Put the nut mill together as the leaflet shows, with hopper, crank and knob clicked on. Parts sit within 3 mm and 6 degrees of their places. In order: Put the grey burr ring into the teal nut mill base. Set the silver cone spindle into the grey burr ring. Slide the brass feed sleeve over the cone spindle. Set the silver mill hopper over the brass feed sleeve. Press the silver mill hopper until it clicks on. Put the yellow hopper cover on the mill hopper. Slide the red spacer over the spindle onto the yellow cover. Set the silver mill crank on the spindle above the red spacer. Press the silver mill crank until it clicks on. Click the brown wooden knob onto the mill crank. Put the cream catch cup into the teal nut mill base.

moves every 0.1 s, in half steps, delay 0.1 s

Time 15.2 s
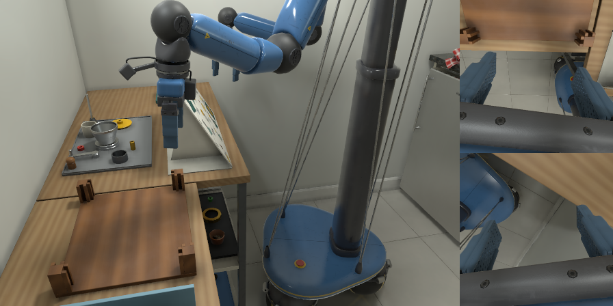C529 R494616607494600499422496562094e576572609 L467590423493600497499503600094e530558472

hold
L492498512500502502500
L478498533501506504500
L460498555500510508500
L447496573500512512500
L441494585502512512500
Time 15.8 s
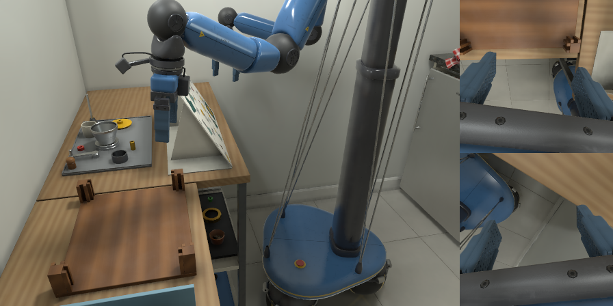C529 R494616607494600499422495562094e576572609 L459589434487599498505503600094e529559476

L438494589502514512500
L436494590503516514500
L436496590503514514500
L438494589505514513500
L438494589505516513500
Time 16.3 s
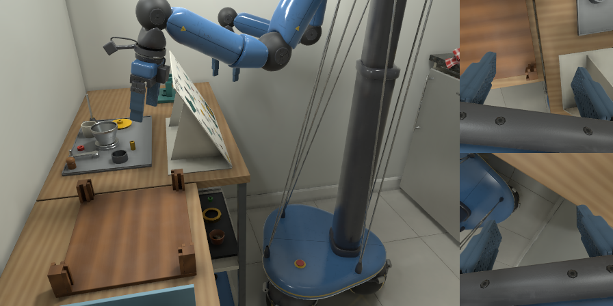C529 R494616607494600499422495562094e576572609 L442588458476597503518502598094e525560485

L436494590505516513500
L436494592505514513500
L438494589505514513500
L438494589505516513500
L438494588507514513500
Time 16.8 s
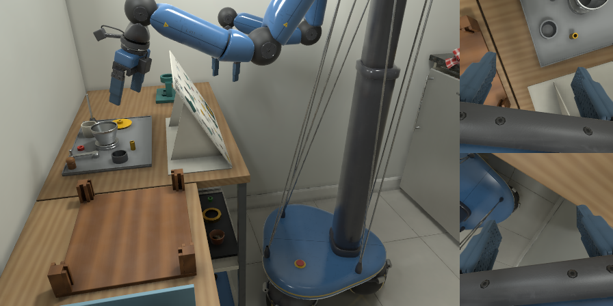C529 R494616607494600499422496562094e576572609 L424587483465593511532501595094e519557492

L441494585507514513500
L451494573506512511500
L464496556503510507500
L476496535503506506500
hold
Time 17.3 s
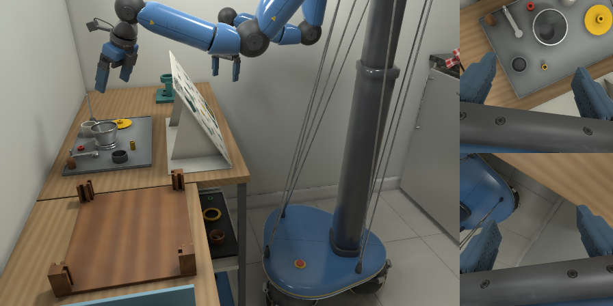C529 R494616607494600499422496562094e576572609 L412586501459589519542500591094e513554497

hold
hold
hold
hold
L500500498
L501500496 B500500498
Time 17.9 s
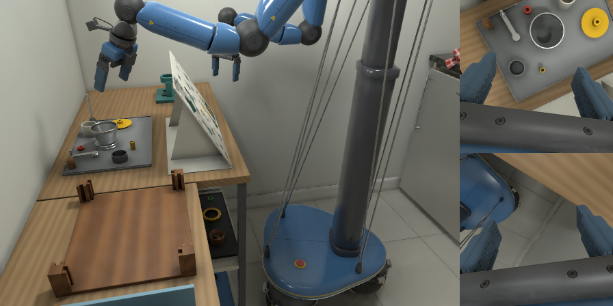C529 R494616607494600499422496562094e576572609 L412585501459589519542500591094e513554497

L503498493500498500500 B500500497
L504498491 B500500496
L504500487 B500500496
L505500485500498500500 B500500495
L505500485500496500500 B500500494
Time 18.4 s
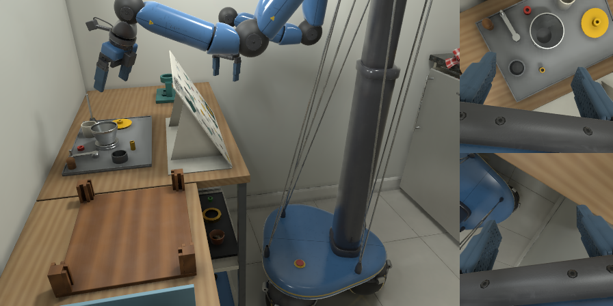C529 R494616608494600499423496563094e577572609 L412585501459589519542500591094e513554497

L507500482 B500501492
L508498480498496500500 B500501491
L507498478 B500500491
L508500473500496500500 B500500490
L510500473500496500500 B500501489
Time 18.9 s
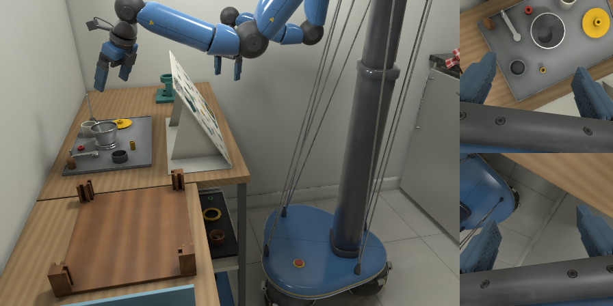C529 R496616611494600500425496566094e579572610 L412585501459589519542500591094e513555498

L510498473500496500500 B500501488
L511500468500494500500 B500500487
L512500466500494500500 B500500486
L511500464500494500500 B500501486
L512498463500494500500 B500501485
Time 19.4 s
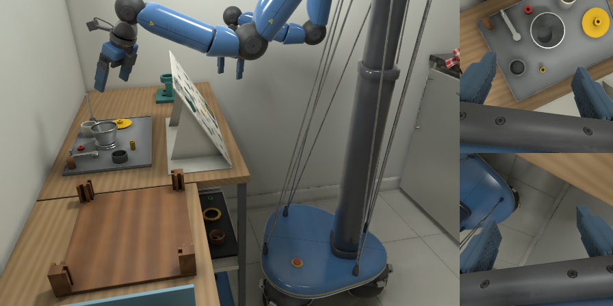C529 R499616616494600500428496569094e581572610 L412585501459589519542500591094e512557499

L513500461500494500500 B500500484
L514500458500494500500 B501500483
L515500457500492500500 B501501483
L514500455500492500500 B500501482
L513500453500492500500 B500501481
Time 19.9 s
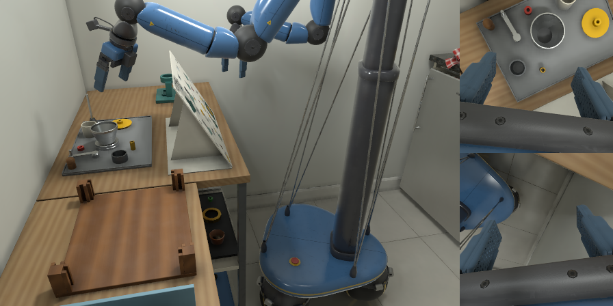C529 R503616622494600500433496574094e585572610 L412586501458589519541500591094e512559500

L516498451500492500500 B500501480
L517498450500492500500 B500501480
L516500450500492500500 B500501479
L517500449499492498500 B500501479
L518500448499492498500 B500501478
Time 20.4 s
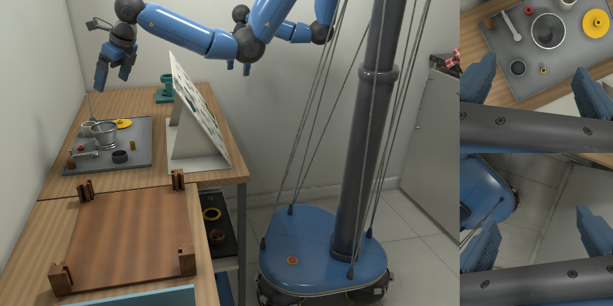C529 R508616628494600501439496579094e589572610 L412585501459589519542500591094e510560501

L519500445500490500500 B500500478
L519500444500490500500 B500500477
L519500445500490500500 B500501477
L518498445498490501500 B500501477
L520498441498492501500 B500501477
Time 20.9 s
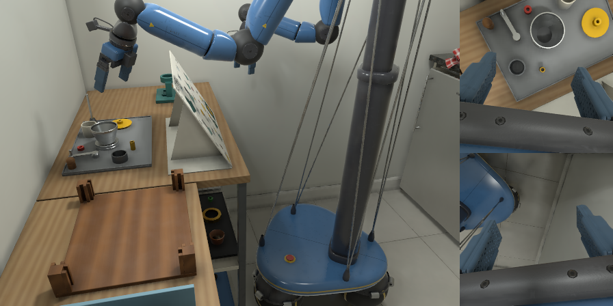C529 R516616635494600501447496584094e594572610 L412585501458589519541500591094e510562504

L521500440500492500500 B500501476
L519500439500490500500 B501501475
L519500441500490500500 B501501475
L519500442500490500500 B500501476
L520500440499490498500 B500501476
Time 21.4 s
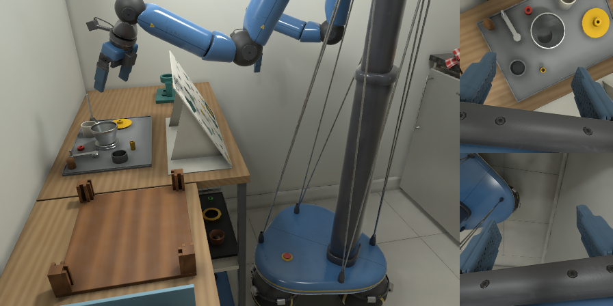C529 R524616642494600502455496589094e599572610 L412585501458589519542500591094e509563506

L520500439499490498500 B500501475
L522500439500490500500 B500501475
L521500439500490500500 B500501475
L520498438500490500500 B500501475
L518498441500490500500 B500501475
